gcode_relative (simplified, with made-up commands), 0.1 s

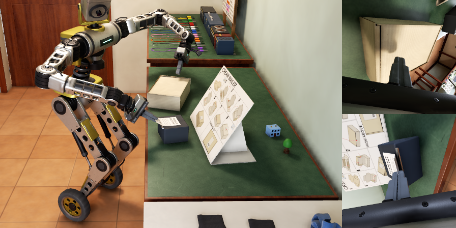R 545 -305 100, 62 55 -57, -43 -38 -82, 0. L 419 216 119, 5 -65 -75, 6 -75 66, 0. Base. Camera 1282 -1725 915, -38 81 -44, 90 43 3

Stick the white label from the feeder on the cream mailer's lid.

T1 G91 G1 X-9.2 Y-2.5 Z17.6
